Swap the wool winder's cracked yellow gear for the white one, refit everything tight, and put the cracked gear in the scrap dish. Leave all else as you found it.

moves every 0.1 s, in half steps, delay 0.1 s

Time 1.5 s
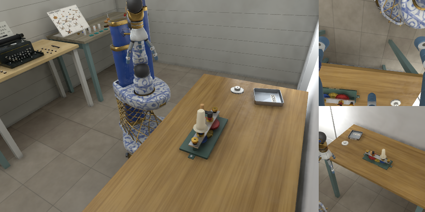C534 R470605525501600500579500561142t500418647i571541647m429541647e458580596

hold
R500496500t500506500i495497500m505497500
R500490500t500512500i490494500m510494500
R500490500t500511500i490494500m510494500
Rt500509499i491495499m509495499
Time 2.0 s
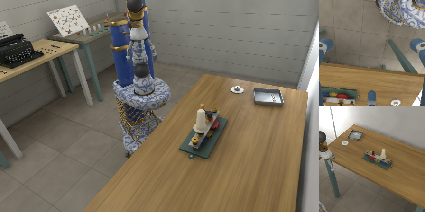C534 R470604525501600500579500561129t500427647i563536647m437536647e458580596

Rt500506500i491495500m509495500
Rt500505500i490495500m510495500
Rt500506500i490494500m510494500
Rt500507500i490494500m510494500
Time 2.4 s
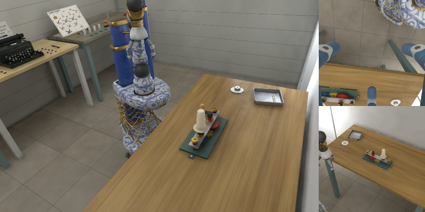C534 R470603525501600500579500561106t500436647i551530647m449530647e458580595

R500498500t500508500i490494500m510494500
R500490500t500508500i490494500m510494500e500492500
R500480500t500508500i490494500m510494500e500480500
R500472500t500508500i490494500m510494500e501468502
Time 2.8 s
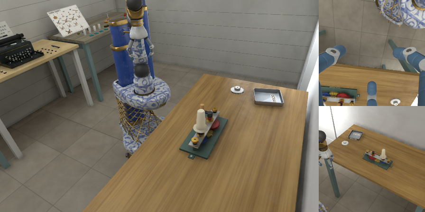C534 R470602525501600500579500561081t500446647i539523647m461523647e458579595

R500464500t500508500i495497500m505497500e500462500
R500454500t500511500i495497500m505497500e499460498
R500446500t500512500e502460493
R500452500t500501499i498499499m502499499e501460496
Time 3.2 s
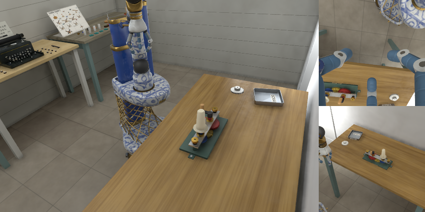C534 R470593525501600499579500561061t500458647i531518647m469518647e458572595

R500460500t500506498i489494497m511494497e500460500
R498460501t500515496i479488492m521488492e500460500
R500460500t500527491i469482483m531482483e500460500
R500460500t500497502i509505503m491505503e500460500
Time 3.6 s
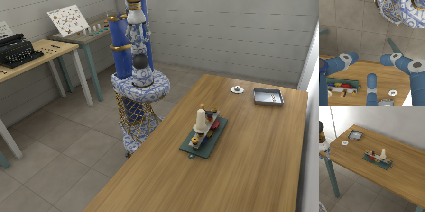C534 R470584525501600500579500561028t500471644i516509642m484509642e459563594

R500462500t500497503i511506506m489506506e500460500
R500460500t500489505i520512509m480512509e499460498
R500460500t500495502i510506503m490506503e500460500
R500462500t500495501e500460500
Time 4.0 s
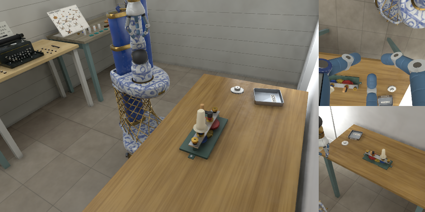C534 R470575525500600500579500561042t500470646i525514646m475514646e459555594

R500462500i503502500m497502500e500460500
R500458500e500460500
R500460500e500458500
R500460500e500458500
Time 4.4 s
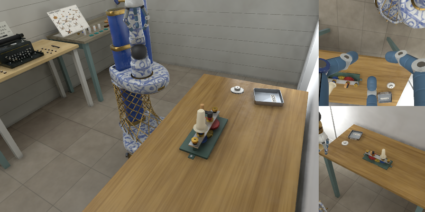C534 R470566525501600500579500561052t500466647i529517647m471517647e459546594

R500460500e500458500
R500458500e499460498
R500458500e500460500
R499460498e500458500
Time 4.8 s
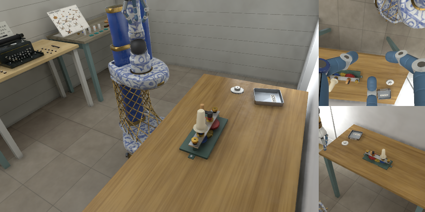C534 R470558525500600500579500561052t500466647i529517647m471517647e459537594

R500458500e500458500
R500460500e500458500
R500462500e501458502
R500466500e500456506
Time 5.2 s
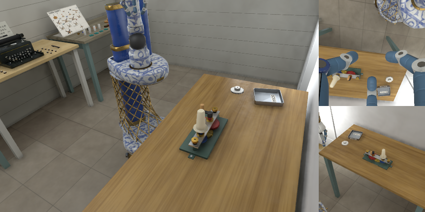C534 R470548525501600500579500561052t500466647i529517647m471517647e459526594

R500476500e498464507
R500486500e499480504
hold
hold
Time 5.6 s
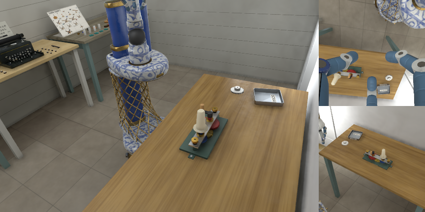C534 R470545525501600500579500561052t500466647i529517647m471517647e458521595

hold
B503498500
B508494500
B515489500
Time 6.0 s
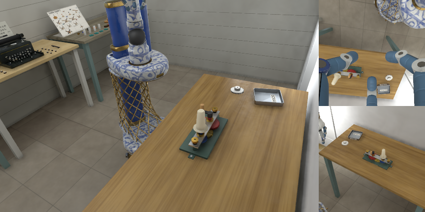C534 R470544524501600499579500561052t500466647i529517647m471517647e459521595

B522484500
B528480500
B534476500
B539473500
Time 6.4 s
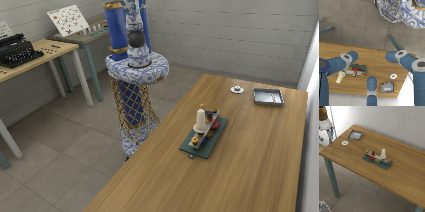C534 R470544512501600499579500561052t500466647i529517647m471517647e459521584

B542470500
B544468500
B547467500
B548466500
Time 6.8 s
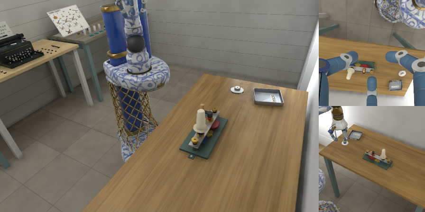C534 R471544489501600500579500561052t500466647i529517647m471517647e460521562

B548466500
B546467500
B543469500
B540471500
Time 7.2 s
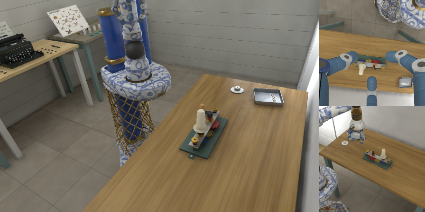C534 R472545464501600500579500561052t500466647i529517647m471517647e461521537

B537474500
B532478500
B525483500
R499498504 B519487500
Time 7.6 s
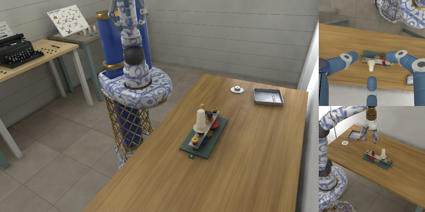C534 R473545445501600500579500561052t500466647i529517647m471517647e461521518

B512491500
hold
hold
hold
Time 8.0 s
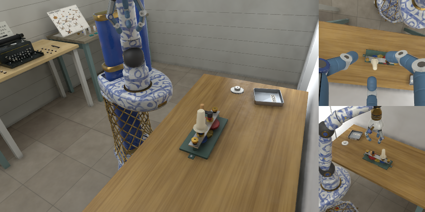C534 R473545440501600500579500561052t500466647i529517647m471517647e462521511

hold
hold
hold
R511502496500506500500
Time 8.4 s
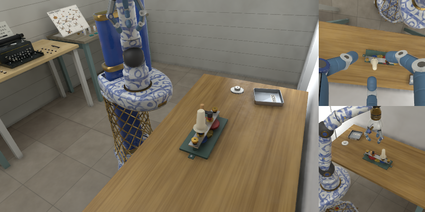C534 R473544441501600500579500561052t500466647i529517647m471517647e461521511

R524508490500514500500
R543530484500526500500
R557552480500534500500
R564568478500538500500
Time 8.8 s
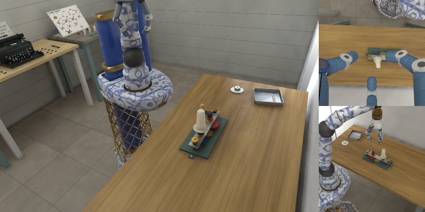C534 R480549438500600500587500549052t500466647i529517647m471517647e463521510

R566576477500538500500
R566578477500538500500
R565578479499538498500
R564580478497538499500
